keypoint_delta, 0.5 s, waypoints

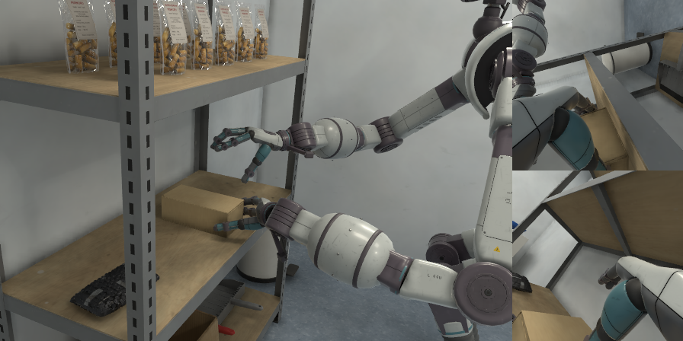R -40 426 1234, -69 65 -32, -59 -76 -27, 119, tips 21 -14 152, 30 130 154, 6 130 154. L -33 560 1143, -86 34 37, -39 1 -92, 119, tips 21 13 152, 30 -129 154, 6 -130 154. Camera 601, 2 34 94, 100 -7 0

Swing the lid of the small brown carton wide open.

R500500500500500499500500500t500500500i500500500m500500500 L500500500505500511495500488t500494501i500505501m500510500
